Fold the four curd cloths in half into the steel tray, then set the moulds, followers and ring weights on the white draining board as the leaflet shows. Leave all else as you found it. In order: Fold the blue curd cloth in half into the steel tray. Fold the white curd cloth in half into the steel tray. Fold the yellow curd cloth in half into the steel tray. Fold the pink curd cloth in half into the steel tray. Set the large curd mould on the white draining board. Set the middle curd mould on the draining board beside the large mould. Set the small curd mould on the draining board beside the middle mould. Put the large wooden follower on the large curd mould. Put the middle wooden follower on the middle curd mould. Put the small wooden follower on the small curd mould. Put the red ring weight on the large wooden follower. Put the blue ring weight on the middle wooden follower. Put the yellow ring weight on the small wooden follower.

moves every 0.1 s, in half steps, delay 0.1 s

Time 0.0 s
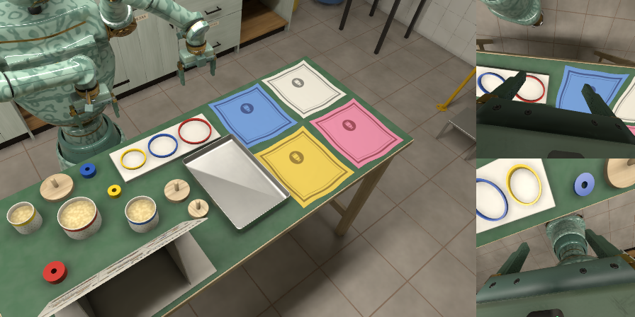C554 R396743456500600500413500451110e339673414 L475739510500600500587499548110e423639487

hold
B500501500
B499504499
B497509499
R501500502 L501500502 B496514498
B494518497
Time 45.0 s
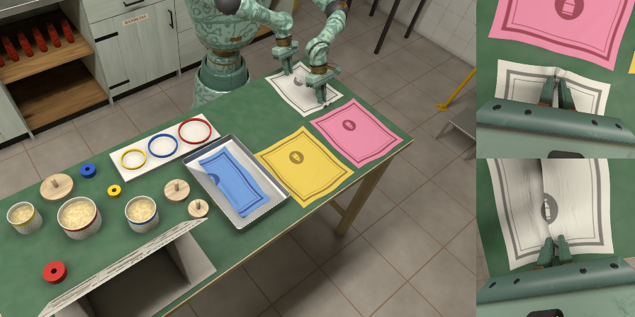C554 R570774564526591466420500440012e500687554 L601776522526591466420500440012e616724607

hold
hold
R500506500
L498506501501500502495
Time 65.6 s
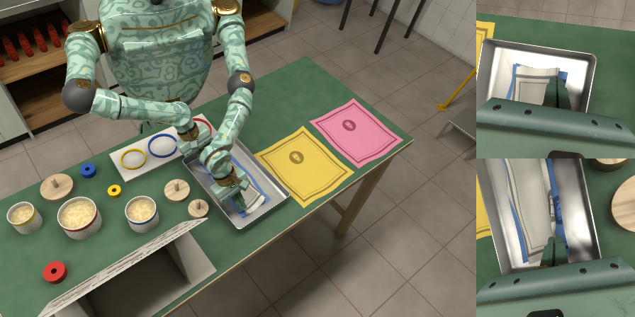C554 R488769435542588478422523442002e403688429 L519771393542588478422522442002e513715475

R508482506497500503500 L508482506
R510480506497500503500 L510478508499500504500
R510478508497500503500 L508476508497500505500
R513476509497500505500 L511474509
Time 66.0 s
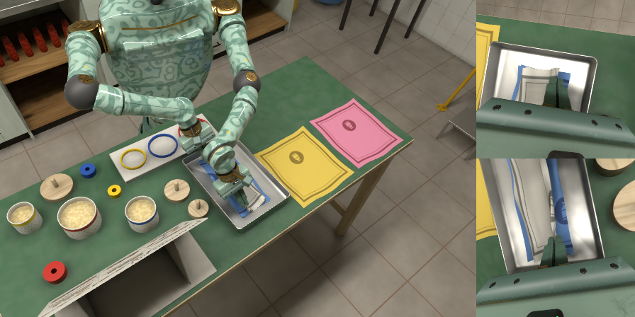C554 R489766436540589477421520441002e405686430 L520768394539589477421520442002e517714476

R515472510497500505500 L516472512497500503500
R517470510497500505500 L518470512497500505500
R518468514495500505500 L518468514495500505500
R519466516495500505500 L519466516495500505500
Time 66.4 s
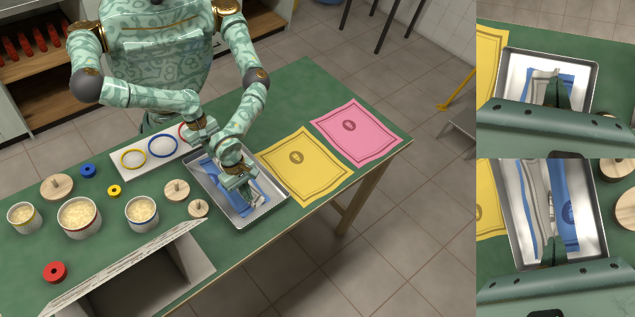C554 R493760438536590475421516441002e409681432 L523762396537590475421516441002e525713478

R521466517495500505500 L521466517495500505500
R521466517495500505500 L522466519498500507500
R524470518495500505500 L522470519498500507500
R526470520495500505500 L524470520495500505500e541486522
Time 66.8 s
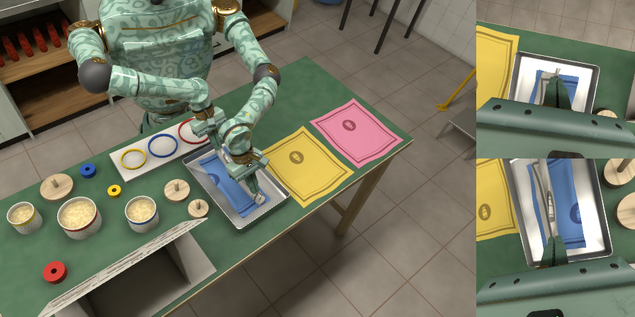C554 R497753441533590472420510441002e415676436 L528755400533590472420510441002e534712482

R527472522495500505500 L527472522495500505500
R527472522495500505500 L529474523495500505500
R527478522495500505500 L529478521498500507500
R529482521495500505500 L529480521497500505500
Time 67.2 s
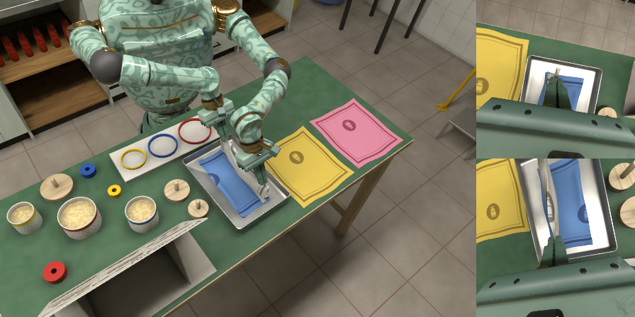C554 R503747446528591468420504440002e424671442 L534750404528591469420505441002e544710488

R529486521 L527484522497500505500
R527490522499500502500 L527490522497500503500
R524492520499500502500 L526494520
R524494518 L524496518499500502500
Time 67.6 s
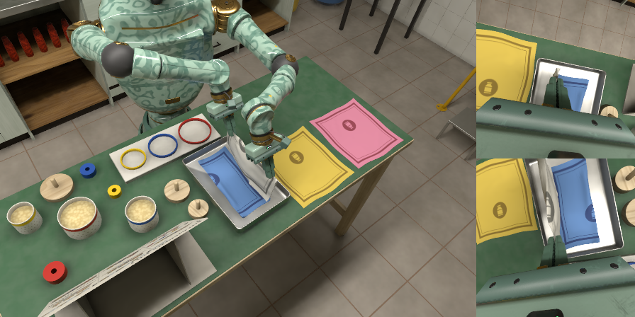C554 R509745450526591467420502440002e429670446 L539747408526591467420501441002e549709492

R521496517498500501500 L519496517
R519496516 L519498516
R516496512 L516498514
R513498511 L513498511
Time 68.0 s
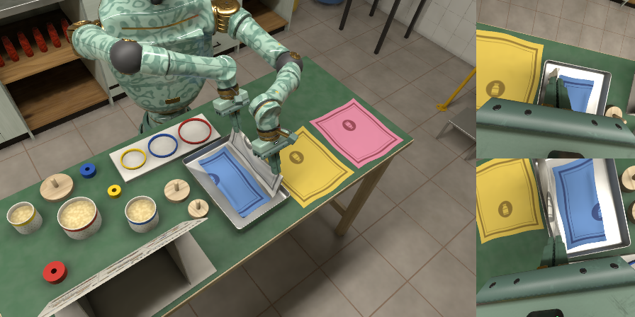C554 R513745453526591466420501441002e434670450 L544747411525591466420500441002e553710496

hold
hold
hold
hold
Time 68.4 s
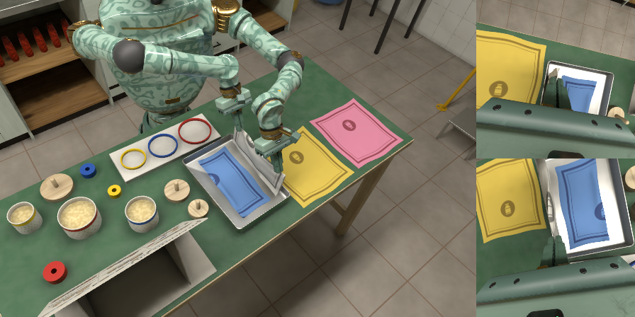C554 R514745454526591466420501441002e435671451 L545747412525591467420500441002e555710498

hold
hold
hold
hold
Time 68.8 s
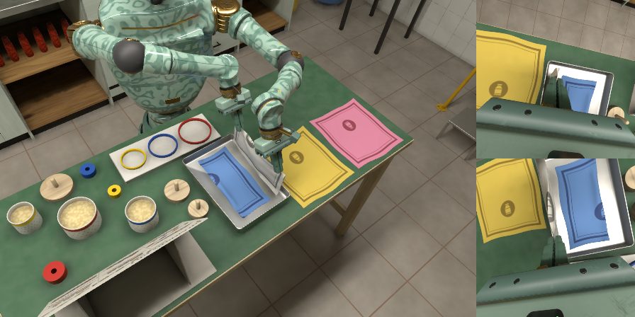C554 R514745454526591466420501441002e435671451 L545747412525591467420500441002e555710498

hold
hold
hold
hold
